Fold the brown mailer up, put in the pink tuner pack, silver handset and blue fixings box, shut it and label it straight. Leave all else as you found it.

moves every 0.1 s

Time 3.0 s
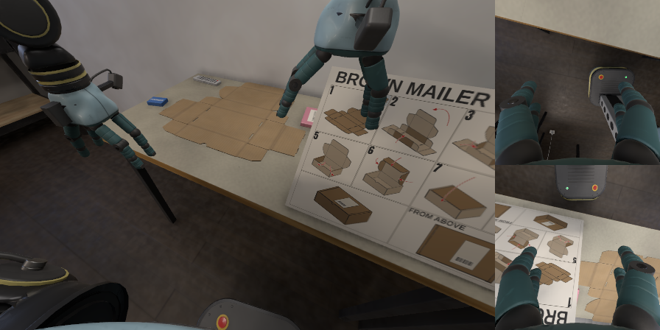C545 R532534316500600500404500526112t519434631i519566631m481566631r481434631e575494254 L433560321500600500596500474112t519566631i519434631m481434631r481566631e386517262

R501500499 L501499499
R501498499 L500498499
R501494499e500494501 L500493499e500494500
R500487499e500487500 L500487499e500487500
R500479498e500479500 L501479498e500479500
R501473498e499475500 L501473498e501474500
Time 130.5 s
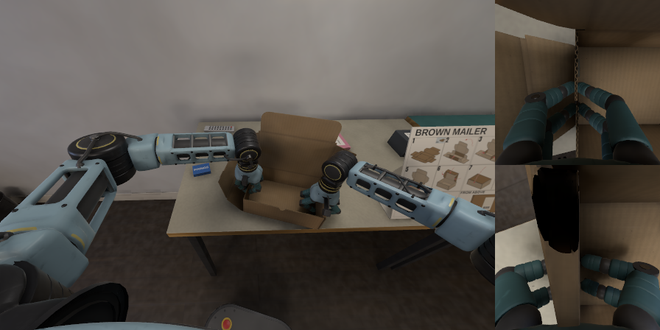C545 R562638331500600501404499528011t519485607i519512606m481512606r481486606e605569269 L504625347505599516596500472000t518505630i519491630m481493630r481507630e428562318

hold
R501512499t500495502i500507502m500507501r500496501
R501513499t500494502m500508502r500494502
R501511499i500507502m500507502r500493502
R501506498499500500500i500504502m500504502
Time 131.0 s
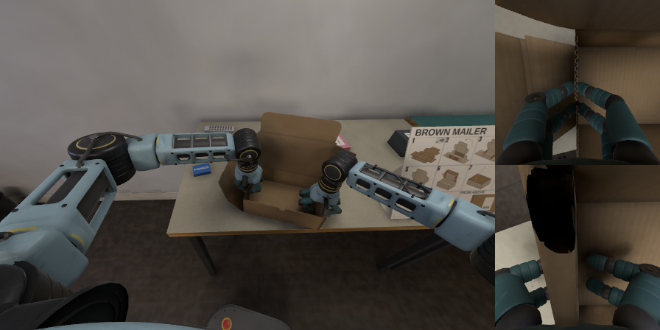C545 R562638331499600501404499528023t519479609i519519608m481519608r481480608e605569269 L504625347505599516596500472000t518505630i519491630m481493630r481507630e428562318

R500500499499500498500r500498501
R500493499499500497500i500502501r500500501
R499488499499500496500
R499484499499500496500
R499485499m500501500
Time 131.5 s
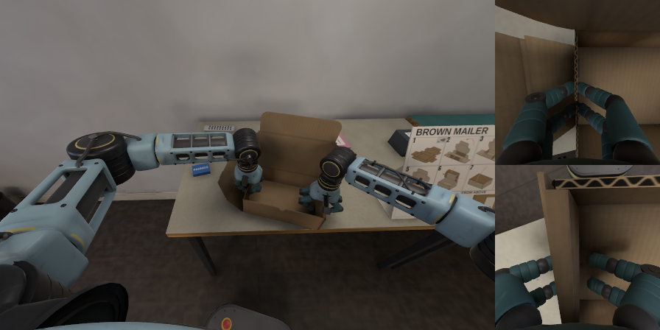C545 R561634330504600499404504528026t519479609i519521609m481520609r481479609e604568269 L503625346505599516596500472000t518505630i519491630m481493630r481507630e428562317

hold
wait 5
R500499500
hold
hold
hold
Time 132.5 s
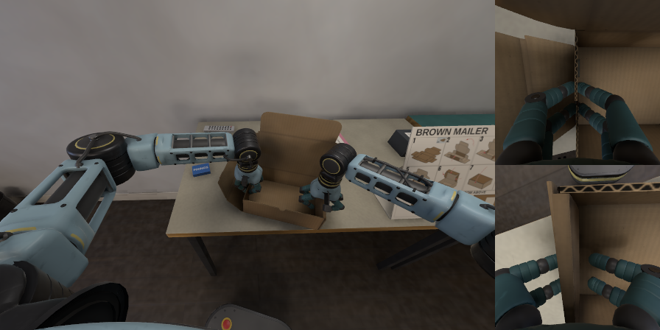C545 R561632330504600499404505528026t519479609i519521609m481521609r481479609e603567269 L503625346505599516596500472000t518505630i519491630m481493630r481507630e427562317

R502478500500499500500e502487502
R502458502
R494446506501499502500
R481450510501499504500
R463465514
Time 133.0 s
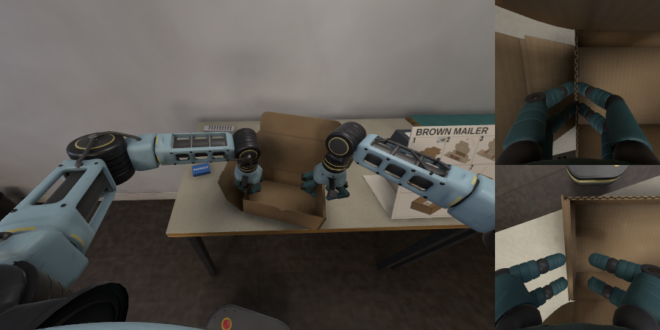C545 R558616333502600500404502526026t519479609i519521609m481521609r481479609e604560271 L503625346505599516596500472000t518505630i519491630m481493630r481507630e427562317

R452479515500500503500
R460491511
hold
R493499501
hold
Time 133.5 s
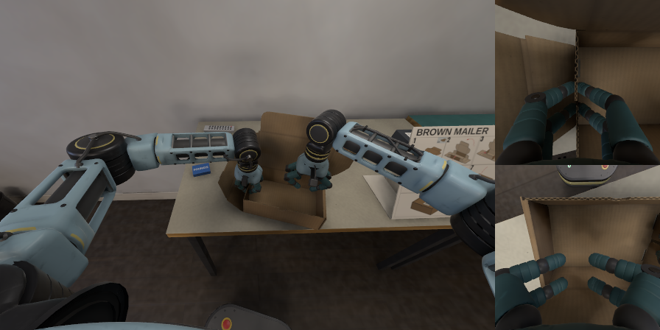C545 R547612337500600500404500527026t519479609i519521609m481521609r481479609e595559277 L503625346505599516596500472000t518505630i519491630m481493630r481507630e428562317

hold
hold
R493520501
R487541502
R487559501e487522503
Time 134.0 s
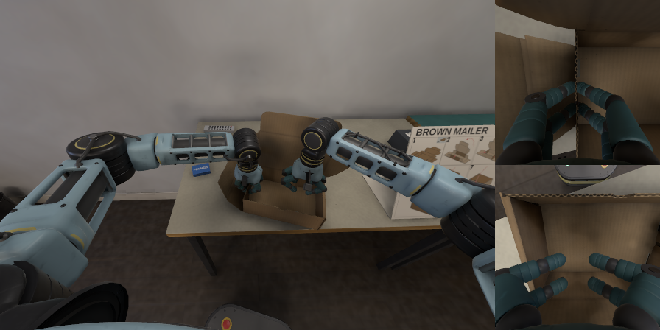C545 R544620337500600499404500527026t519479609i519521609m481521609r481479609e593561278 L503625346505599516596500472000t518505630i519491630m481493630r481507630e428562317

R492561500501500500500
R498553499
R500541499
R501524499
R500511499
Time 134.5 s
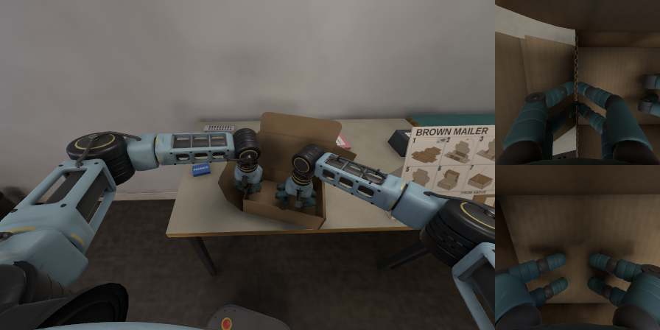C545 R543638338500600500404500527026t519479609i519521609m481521609r481479609e590569278 L503625346505599516596500472000t518505630i519491630m481493630r481507630e428562317

hold
hold
Rt500500501i500500501m500500501 Lt500496497i500496500m500494500r500507500
Lt501514499i500494498m500492498r500508498
Lt501508496i500514489m500512489r500489489
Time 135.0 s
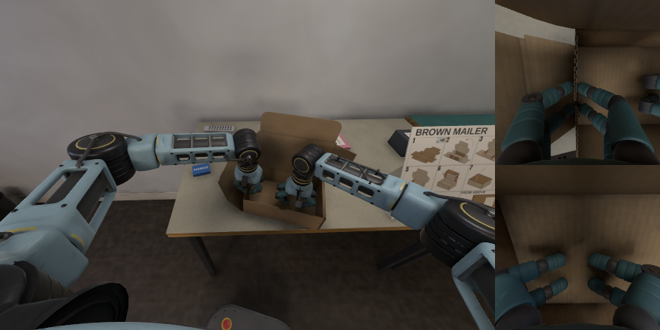C545 R543638338500600500404500527026t519479608i519521608m481521608r481479608e590569279 L503626347505599516596500472006t518510629i519488629m481489629r481511629e428562317

Rr500499501 Lt501501495i500522484m500520485r500480485
Lt500495494i500518487m500518487r500482487
Ri500501502 Li500506494m500514489r500486489
Rt500500502m500501502 L501496499t500495496i500504496r500487490
Rr500500502 L501481497t500496498i500504497
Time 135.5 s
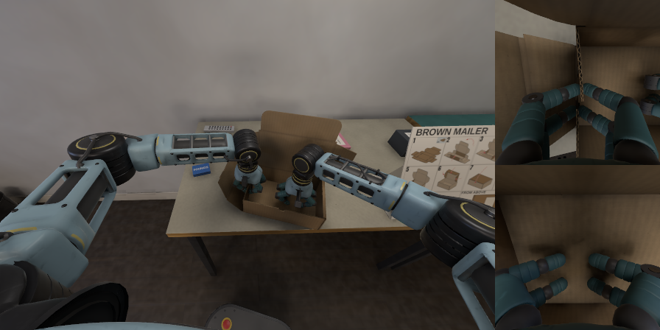C545 R543638338500600500404500527025t519479609i519520609m481521609r481479609e590569278 L503626346505599516596500472000t519512624i519497622m481493624r481507624e428562317

L501464494500500500500t500497498m500513491
L500450492497500501500t500497496i500506492m500513487r500487487
Rt500501501r500500501 L500446491493499502500t500495482i500505478m500511473r500489473
Ri500503504 L500440490488499503500t500494477i500505473m500511467r500489467
Ri500501501 L496448490486498502500t500516493i500475496m500478493r500522493
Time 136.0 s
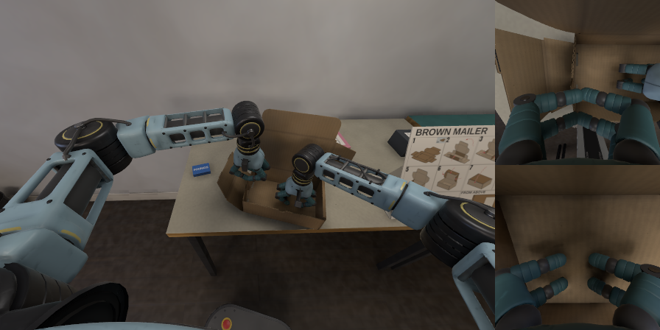C545 R543638338500600500404500527025t519480609i519521609m481521609r481479609e590569279 L503608344503599510596500473000t519510611i519499607m481496610r481504610e428555318

Ri500501501m500501501r500499501 L482457496486499493500t500516501i500473505m500477502r500523502
L466469504488500482500t500515504
Rt500499501 L454478511490501473500i500488503
L450486513491501468500
L451494512491500467500
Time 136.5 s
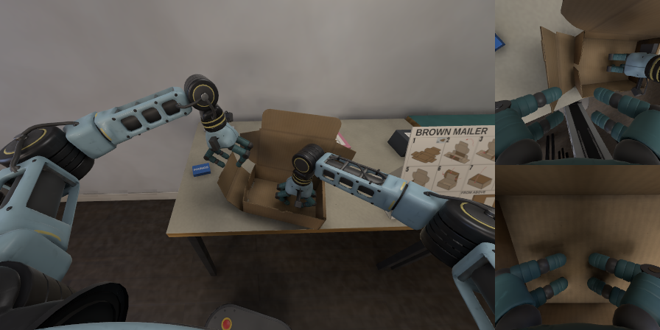C545 R543638338500600500404500527025t519479609i519521609m481521609r481479609e590569279 L489594345533594492591466475038t519527612i519473612m481473611r481527612e411555311

L454501512491500468500
L463515510493500472500
Rt500499501r500499501 L472529508494500477500
Ri500502501 L479539506495500480500
Rm500502501 L483540505496499482500
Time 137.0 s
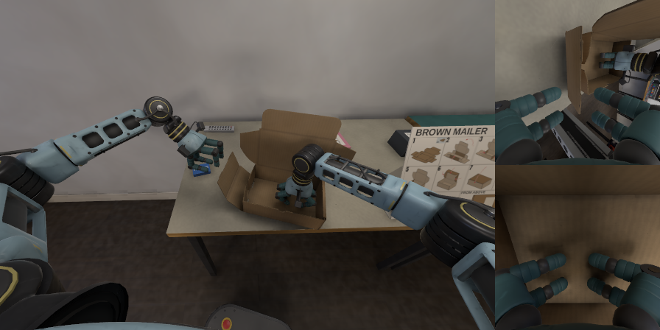C545 R543638338500600500404500527025t519479609i519520609m481520609r481479609e590569279 L477601349563576483573435480038t519527612i519473612m481473612r481527612e395561298

L489529503497499488500
hold
Ri500502502 L499505500
L501501499500500500500
hold
hold
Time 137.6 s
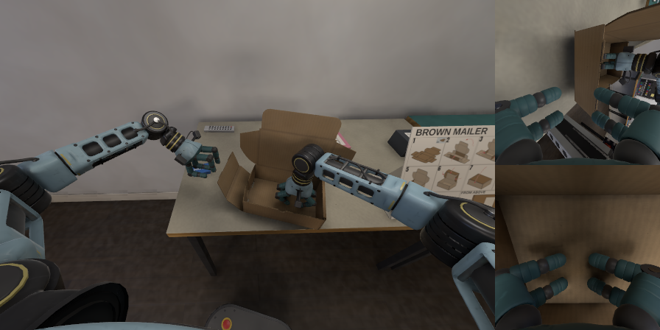C545 R543638338500600500404500527025t519479609i519521609m481521609r481479609e590569279 L474608349571568482566427482038t519527612i519473612m481473612r481527612e394564296

Rr500498501 L504518499499501498500
Ri500503502 L508536498498501495500
Rt500499502m500503502 L511551497498501494500e510518505
L512549497498501494500
L518526495499500496500
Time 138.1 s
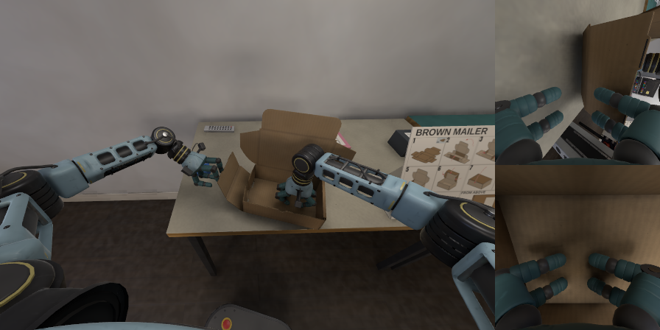C545 R543638338500600500404500527025t519479609i519521609m481521609r481479609e590569279 L477621349575563479561422483038t519527612i519473612m481473612r481527612e397569297

L526499493
Rt500498502r500499502 L535480490
L540477489
L543482488
Ri500503503 L544488488500500499500
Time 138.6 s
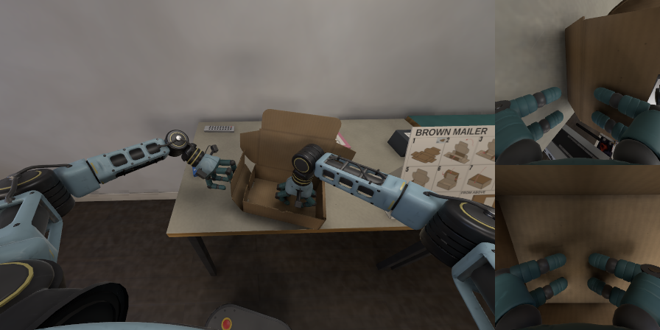C545 R543638338500600500404500527025t519479609i519521609m481521609r481479609e590569279 L491618345576562479560421483038t519527612i519473612m481473612r481527612e400570300

L544495488500500498500
L541501489500500499500
L530504492502500506500
Rm500503502 L519505495504500514500
Ri500504503 L510506497506500520500
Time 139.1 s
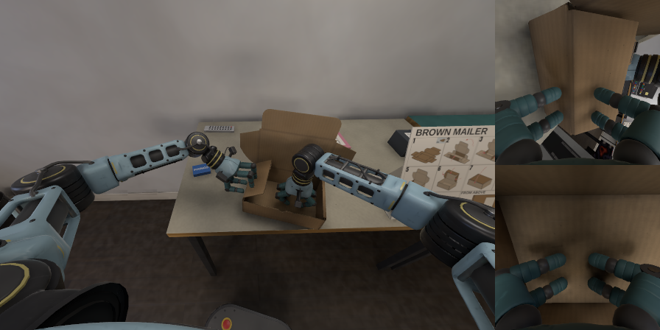C545 R543638338500600500404500527025t519479609i519520609m481521609r481479609e590569279 L505618341573566479563425482038t519527612i519473612m481473612r481526611e406572305

L506506498506500523500r500502501e516481517
L504507499507500525500e520482518
L503508499507500526500
Ri500504502 L502510500507499526500
Ri500505502 L502511500507499526500
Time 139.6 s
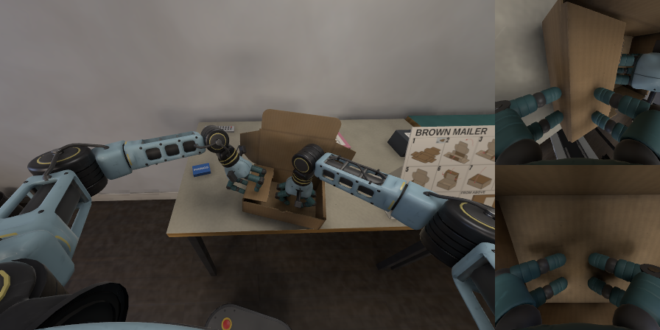C545 R543638338500600500404500527025t519479609i519521609m481521609r481479609e590569279 L506620341549586486583449476038t519527611i519473612m481473612r481527611e414565312

L501513500507499526500
Rr500499501 L501515500507500525500r500502501
L501519500506500521500r500502501
L501522500505500516500r500502501
Ri500503502 L500517500503500510500
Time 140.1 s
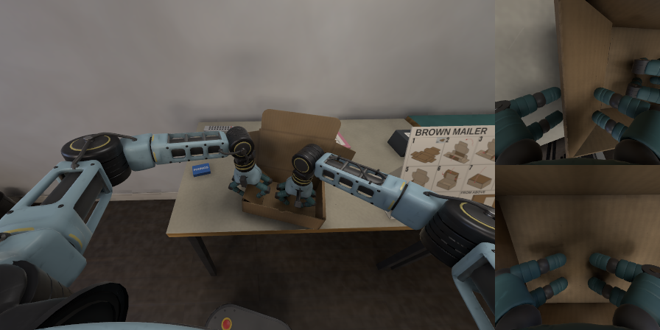C545 R543638338500600500404500527026t519479609i519522609m481521609r481479609e590569279 L506628341516599496595484473038t519527611i519473612m481473612r481528612e426563317

hold
L499503499501500502500t500501501
Rt500497501m500502501
hold
Ri500502502 L500501500
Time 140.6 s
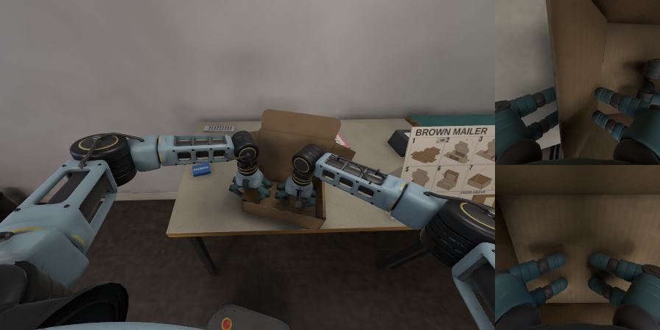C545 R543638338500600500404500527027t519479609i519522609m481521609r481479609e590569279 L506630341511599497596489473039t519528612i519473612m481473612r481528612e428563317

Rm500502502 L499502500500500502500i500509497m500509497
Rt500498502 L497504501501500504500r500501500
L495505501502500506500t500499500i500499500m500499500r500499500
L495506501502500508500t500491496i500506497m500507497r500486494
L494507502502500508500t500484491i500517489m500516490r500476486
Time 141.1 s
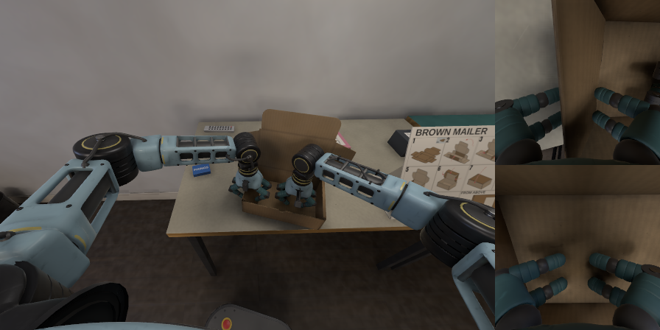C545 R543638338500600500404500527027t519479609i519521609m481521609r481479609e590569279 L504632341505600499596494473033t519526612i519477610m481477610r481526612e430563318

L493507502502500509500t500487492i500517489m500517489r500480488
L492506502502500507500t500487491i500517487m500518487r500482486
L492506502502500506500t500491494i500513491m500514491r500485488
Ri500502503 L493504502i500510494m500510494
Lt500497497i500502500m500503500r500492495
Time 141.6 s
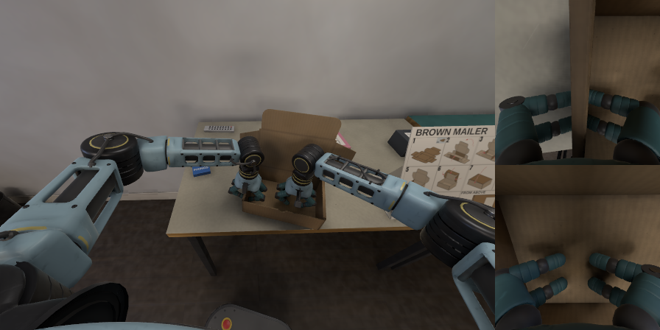C545 R543638338500600500404500527027t519479609i519522609m481521609r481479609e590569279 L501635342496600502596505473005t519514606i519492602m481492602r481513606e432563318

Lt500500499i500497504m500498504r500497498
Rt500499502i500501502 Lt500501501i500494505m500495505r500499500
Rm500501501 Lt500502501i500494504m500494504r500501500
Lt500502501i500495502m500495503r500502501
L497502501t500503502i500496502m500496502r500503502
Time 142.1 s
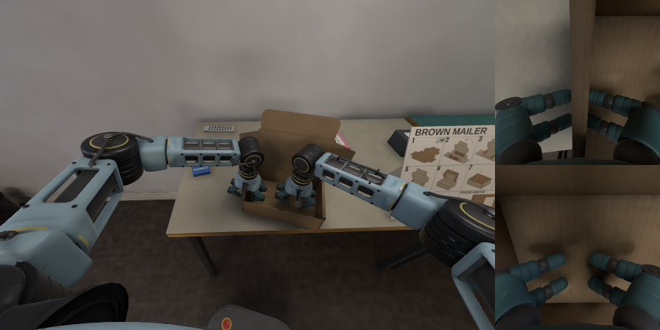C545 R543638338500600500404500527026t519479609i519522609m481521609r481479609e590569279 L500635342495600502596505473014t519516607i519487606m481487607r481516607e432563319

L498504500t500502501i500496501m500497501
L499506500t500501500i500499500m500500499r500499500
L499508500t500497499i500503498m500503498r500496498
Ri500500502 L499508500t500494497i500508495m500507495r500491495
L499508500t500493495i500510493m500510493r500489493
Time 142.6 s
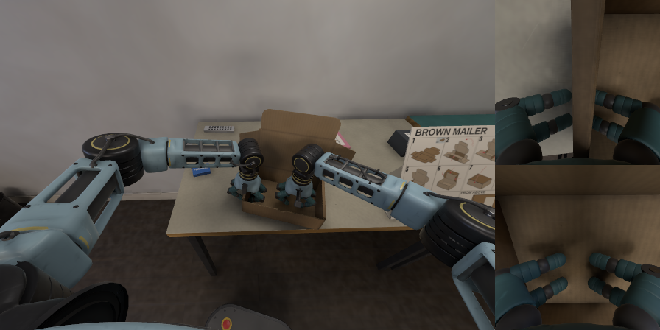C545 R543638338500600500404500527026t519479609i519522609m481521609r481479609e590569279 L500636342495600502596505473013t519516607i519487606m481488606r481516607e432564318

L499508500t500496497i500506496m500506496r500493496
L498508500499500499500t500496500i500503501m500503501r500495500
Rt500498501i500500501 L499510500499500498500t500498501i500499503m500500503r500498502
L499511500499500498500t500500502i500498503m500499503r500500503
L500512499499500497500t500501501i500497503m500497503r500500501
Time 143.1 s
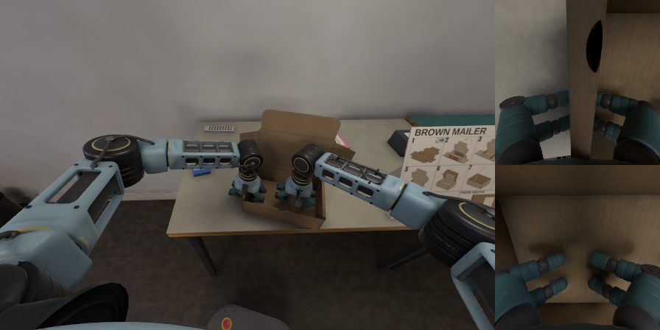C545 R543638338500600500404500527027t519479609i519522610m481521610r481479609e590570279 L501637343497600501596503473006t519513607i519491604m481491605r481513607e432564319

R501505499500500500500t500499501 L500513499499500497500i500497502m500497502
Ri500500501 L500514499499500497500t500501500i500497502m500497502r500501500
L500513500499500498500t500499501i500499502m500499502r500500501
Rm500501500 Lt500502501i500496502m500496501r500502501
Rm500501500r500499500 L499512500t500503501i500495502m500495501r500503501
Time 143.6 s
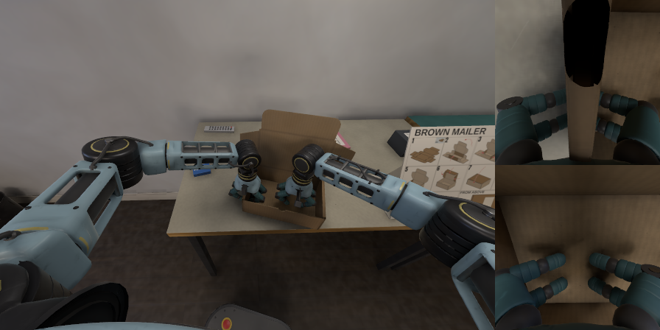C545 R543638339500600501404500527026t519479609i519521609m481522609r481479609e590570280 L502638343501600500596499473011t519514609i519487608m481488608r481514608e432565319

Ri500499501m500499500 Lr500503501
Rm500499500
hold
L499513499
Rr500500501 L499515499
L500516499
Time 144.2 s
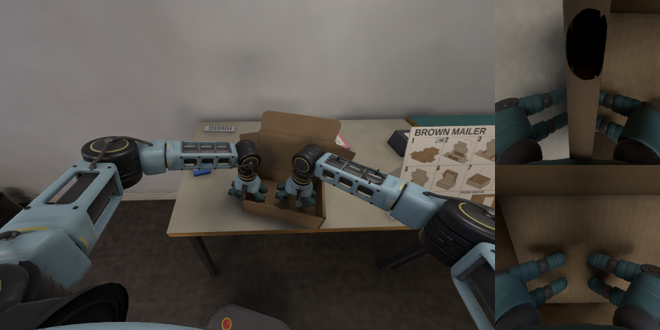C545 R543638339500600500404500527026t519479609i519521609m481521609r481479609e590570280 L502638343501600500596499473018t519517609i519483609m481483609r481517609e431565319

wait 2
R500505500i500500501
hold
Rm500501500
L499515499t500495500i500505500m500505500r500495500
L499509499500500502500
L499503499500500503500t500495500i500505500m500505500r500495500
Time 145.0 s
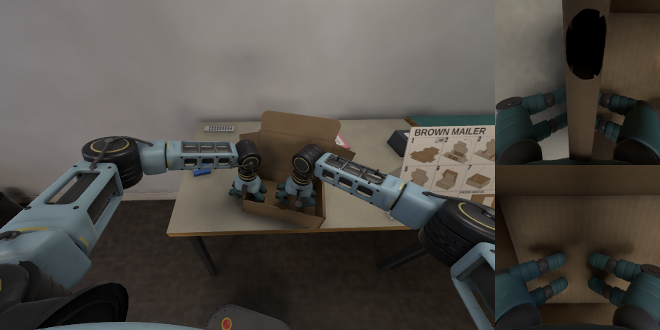C545 R543638339500600500404500527025t519479609i519521609m481521609r481479609e590570280 L502638343501600500596499473010t519513609i519487609m481487609r481513609e432565319

L500501499t500498499i500503499m500502499r500497499
L501499499500500502500t500497497i500506496m500505496r500494496
Rm500500501 L501498499501500502500t500495496i500509494m500508494r500491494
L501496499t500495496i500508494m500508494r500492494
Ri500501501 Lt500496497m500507495
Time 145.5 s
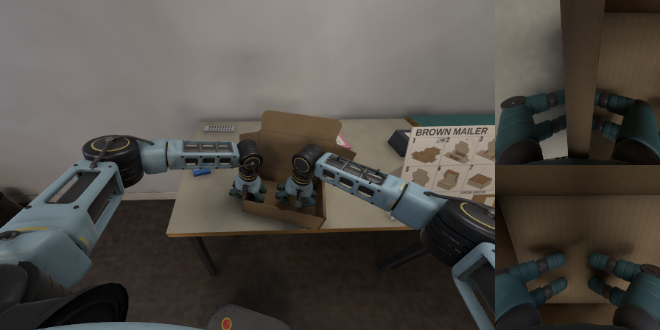C545 R543638338500600500404500527025t519479609i519520609m481521609r481479609e590569279 L502637342498600501596502473005t519511608i519490608m481490608r481511608e432564318

Lt500496498i500506495m500506496
Lt500497498i500505496m500505497r500494496
hold
Ri500502501 L501498499500500501500t500498498m500504497r500495496
Lt500498499i500504497r500496497
Lm500504498
Lt500498499m500503498
Rt500500501 L501501499501500501500i500503497
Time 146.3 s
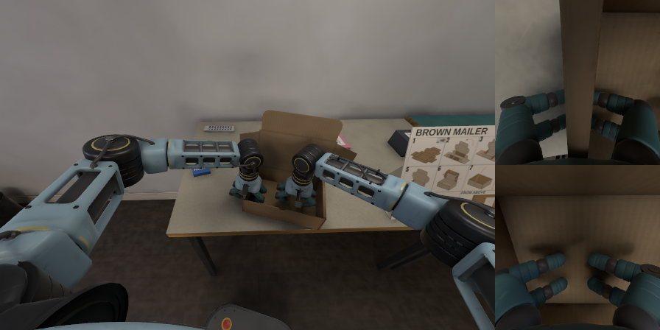C545 R543638338500600500404500527026t519479609i519520609m481521609r481479609e590569278 L502637342498600501596502473005t519511608i519489609m481489608r481511609e433564318

Ri500503502 L500504500501500503500t500499499r500497497
L500507500501501504500m500503498
Rr500500501 L500509500
L500511500501500503500
L500514500t500498499i500505497m500504497r500495497
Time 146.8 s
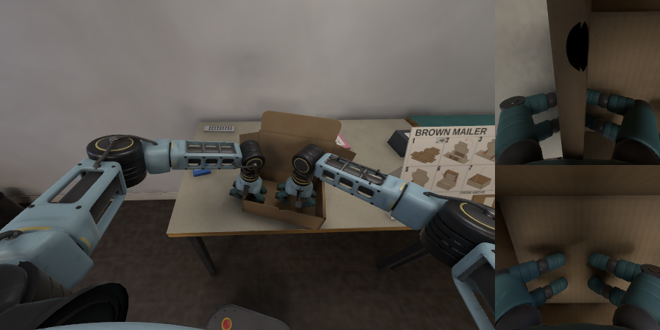C545 R543638338500600500404500527026t519479609i519521609m481521609r481479609e590570279 L502638342495600502596505473005t519511608i519489608m481489608r481511608e434565319

L500515499t500497498i500506496m500506496r500494496
L500515499t500496498m500506496
Li500506496
Lt500497498r500494496
hold
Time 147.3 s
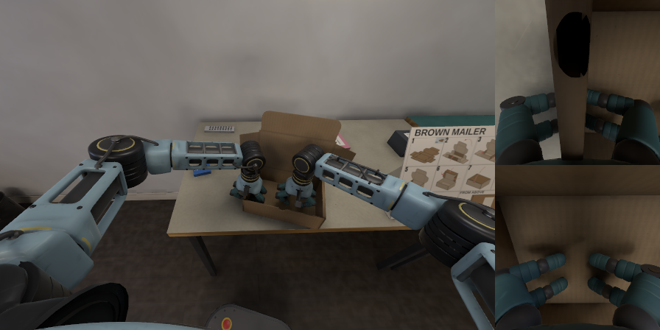C545 R544638339500600501404500527026t519479609i519521609m481521609r481479609e590570280 L502638343495600502596505473004t519510608i519490607m481490607r481510607e435565319

Rt500500502m500501501
L500513499i500504497m500504497r500496497
L500508499500500501500t500499499i500501499m500501499r500499499
L500502499499500500500t500501500i500499500m500499500r500501500
L500496499t500503500i500497500m500497500r500503500
L500491499t500505500i500495500m500495500r500505500
Rr500499501 L500487499t500509501i500491501m500491501r500509501
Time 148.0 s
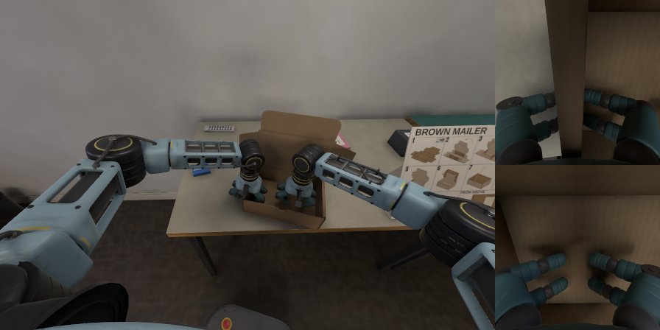C545 R543638338500600500404500527026t519479609i519521609m481521609r481479609e590569279 L502637342496600501596504473009t519513608i519487608m481487608r481513608e433564319

Rm500500501 L500486500i500492501
Rt500499502 L500490500i500495501
hold
hold
hold
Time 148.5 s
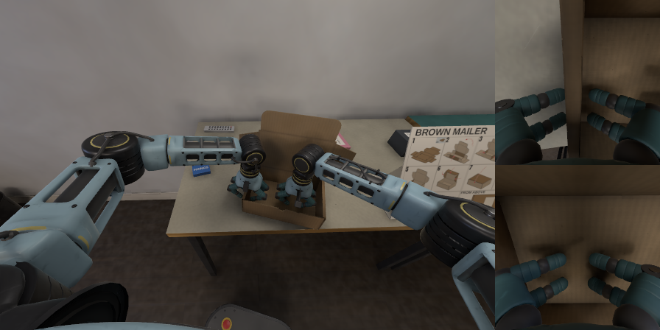C545 R543638338500600500404500527026t519479609i519521609m481521609r481479609e590569279 L502633342495600501596505473025t519521609i519479609m481479608r481521609e433562319

Rr500498501
Rt500498501
R500495500 L500488500
R500477500 L500467501
R500458500i500501501 L500446501e496475502
R500444499t500501499i500499499m500500499r500500499 L500435499e497469502
R500441498r500501499 L489438495500497500500
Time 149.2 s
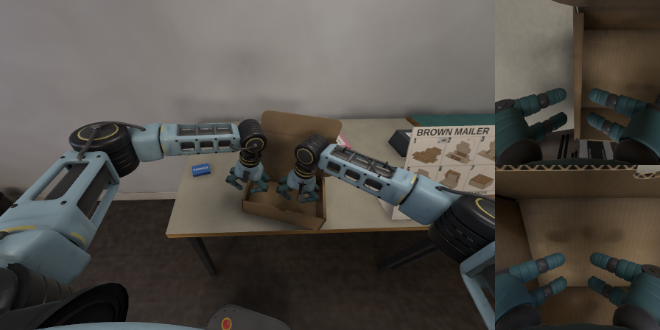C545 R543627337500600501404500527028t519478610i519523610m481521610r481478610e592565278 L502619342496600502596505473025t519521609i519479609m481479608r481521609e431556318

R500442498 L471450490500490500500
R511447497 L453460495500484499500
R531456495e520478490 L445464505500481499500
R550464492 L445464520500482499500
R562468490 L450464531500483500500
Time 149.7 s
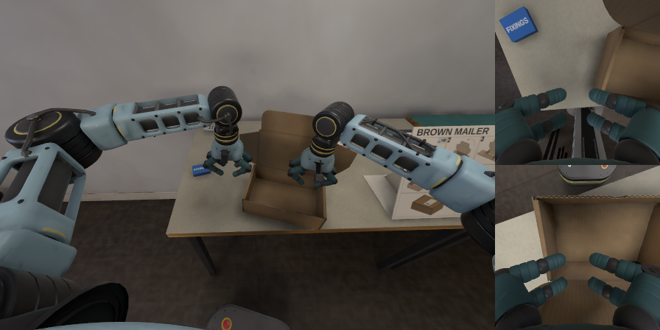C545 R551606336500600501404500527027t519479609i519522609m481521609r481479609e599555275 L485600343497600502600503492025t519521609i519479609m481479608r481521609e416548313

R565469490 L454465538500484500500
R565469489 L457465543500485500500
R564468489 L458466546500485500500
R563468485 L459466548500485500500
R563468483e522486472 L460466548500485500500
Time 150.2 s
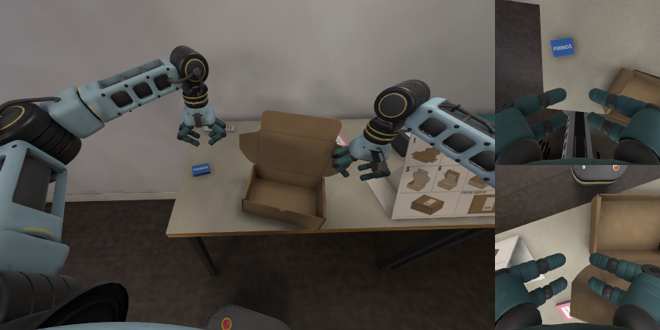C545 R578592332499600501404499527027t519479609i519522609m481521609r481479609e611551263 L467585361498600500599502515025t519521609i519479609m481479608r481521609e412544311

R563467481 L461466548501485500500
R560467478 L460465547501483500500
R557466472 L459463545501481499500
R550467464 L465469535501483500500
R541467454 L477481520501489500500
